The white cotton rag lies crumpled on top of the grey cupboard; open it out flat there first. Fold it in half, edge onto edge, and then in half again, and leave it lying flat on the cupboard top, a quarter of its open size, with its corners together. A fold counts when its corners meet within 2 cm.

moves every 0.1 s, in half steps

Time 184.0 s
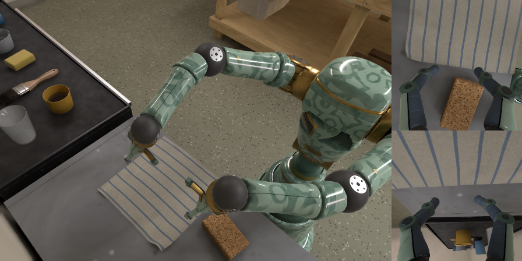C551 R465668362474594523434500425042t500473597i500526597e514615402 L506659321466591526561500579042t500526596i500474597e583631318

R523494525474496513500
R538492540458494520500
R549492550445492526500
R556494556436490529500
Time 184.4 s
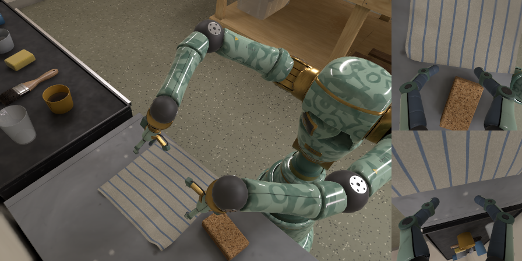C551 R470667368463593500438476426042t500473597i500526597e515612427 L506659321466591526561500579042t500526596i500474597e583631318

R560496557432490531500
R561496551434488531500
R558496545438490529500e572688618
R548496539447492524500e584670578
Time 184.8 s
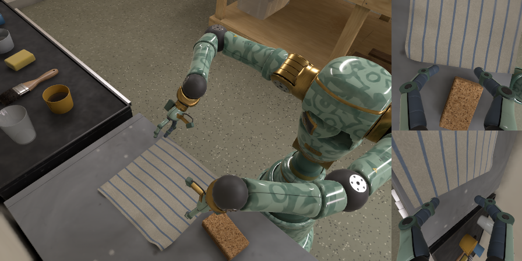C551 R483665379445568451456427448042t500473597i500526597e526641460 L506659321467591526561500579042t500526596i500474597e583631318

R534496536462496520500e579620547
R523498525474496513500e558572524
R513500511487498507500
hold
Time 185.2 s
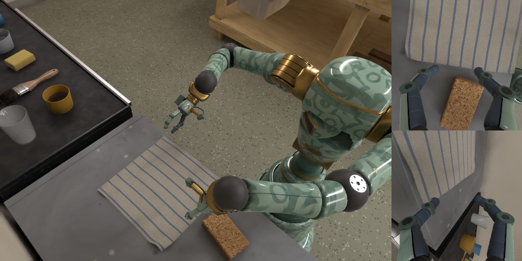C551 R488665384440550437466413464042t500473597i500526597e539660467 L506659321466591526561500579042t500526596i500474597e583631318

hold
R502498502
hold
hold
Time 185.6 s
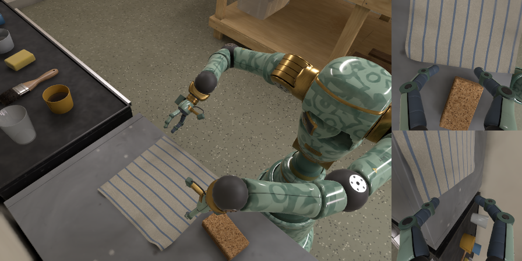C551 R487665384440550437466413464042t500473597i500526597e539660467 L506659321466591526561500579042t500526596i500474597e583631318

Re497508492
Re502532484
Re505556472
Re506566462
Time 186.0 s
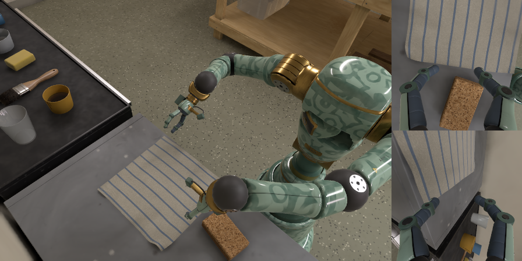C551 R487665384440550437465413464042t500473597i500526597e540666464 L506659321466591526561500579042t500526596i500474597e583631318

Re507570453
Re508570445
Re509566437
Re510562431
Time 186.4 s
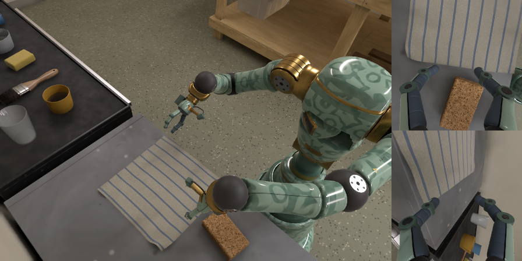C551 R487665384440550437466413464042t500473597i500526597e542681453 L506659321466591526561500579042t500526596i500474597e583631318

Re508556424
Re506536446
hold
hold
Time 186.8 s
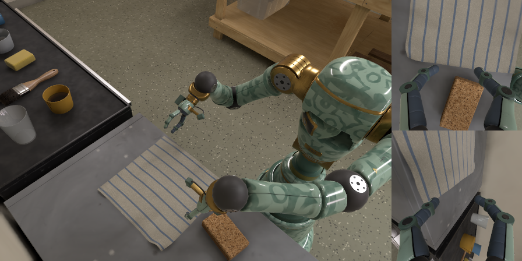C551 R487665384440550437466413464042t500473597i500526597e544689442 L506659321466591526561500579042t500526596i500474597e583631318

R500498498502500498500
R493500489513502493500 L506504503498500498500
R483502476528504487500 L506510505496502496500
R466504460545506479500 L505516509495504493500
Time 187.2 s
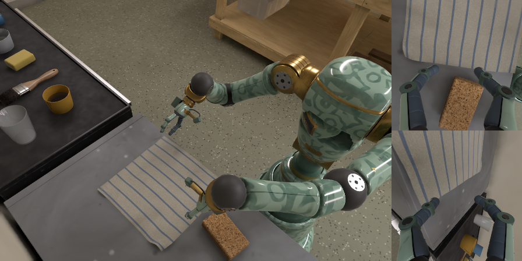C551 R484666380443562446459422453042t500473597i500526597e537685442 L506661322469592525562500578042t500526596i500474597e582631319

R453506451559508472500e392412442 L505520511493504491500
R447508448568512469500e404414407 L505522511493504491500
R450508444568510469500e421410393 L507522513493504491500
R452506442566508469500e440406387 L509524511493504491500
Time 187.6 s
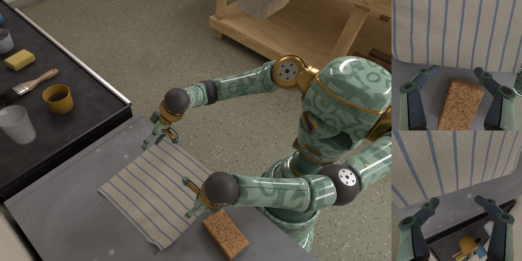C551 R473669370459590488441463428042t500473597i500526597e517666425 L506666324476595521564500576042t500526596i500474597e580632322

R454508447564510471500e461410379 L509524513493504491500
R458516459553508478500e482430389 L505532513493502493500
R468528476538506484500 L501542512494502495500
R481538492519502490500 L501542510
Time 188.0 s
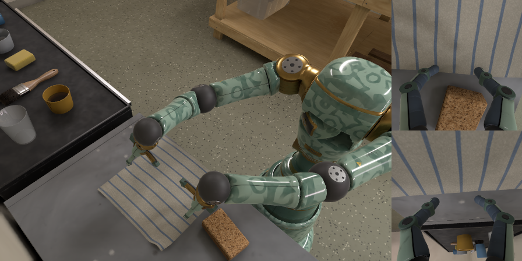C551 R465674363474594522434499425042t500473597i500526597e512652404 L506674326481597517566500575042t500526596i500474597e578635326

R494538499506500497500 L503538506
R502528502 L506528503
R504518502 L508518501
L508508501
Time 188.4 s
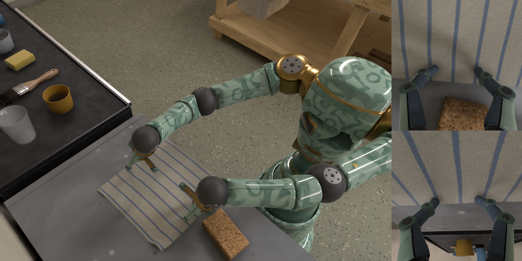C551 R464679363474594523434500425042t500474597i500527596e513654402 L506679327481597517566500575042t500526596i500473597e577638327

R504504500
hold
Rt500499500 Lt500501500
Rt500505500i500495501 Lt500495500i500505500
hold
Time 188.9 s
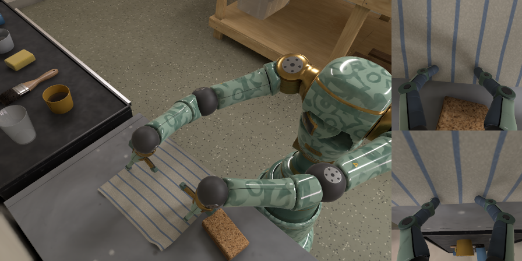C551 R464679363474594523434500425042t500474597i500526596e513654402 L506679327481597517566500575042t500526596i500473596e577638327

hold
Rt500505500i500495500 Lt500495500i500505500
Rt500505500i500495500 Lt500495500
Rt500505500i500495500 Li500505500
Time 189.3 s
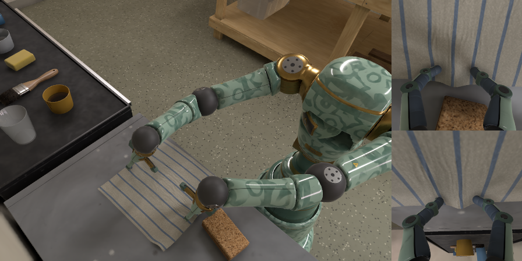C551 R464679363474594523434500425033t500479597i500524597e513654402 L506679327481597517566500575033t500521596i500477596e577638327

Rt500505500i500501500 Lt500495500
Rt500505500i500501500 Li500504500
Rt500505500 Lt500495500i500504500
Rt500505500 Li500499500
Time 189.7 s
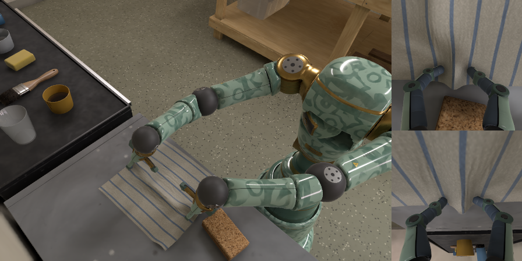C551 R464679363474594523434500425029t500484596i500524596e513654402 L506679327481597517566500575026t500517596i500480596e577638327

Rt500505500 Lt500496500
Rt500505500 Lt500496501i500498501
Rt500505500 Lt500496500
Rt500505500 Lt500496500
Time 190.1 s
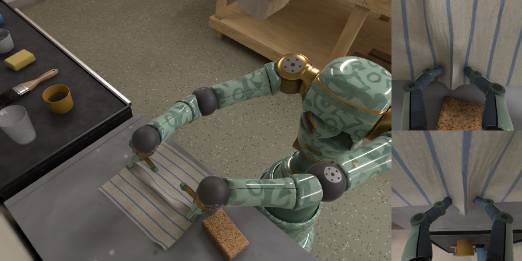C551 R464679363474594523434500425023t500490596i500524596e513654402 L506679327481597517566500575023t500513596i500480596e577638327

Rt500504500 Lt500495500
Rt500504500
Rt500504501 Lt500496500
Rt500504501 Lt500496500
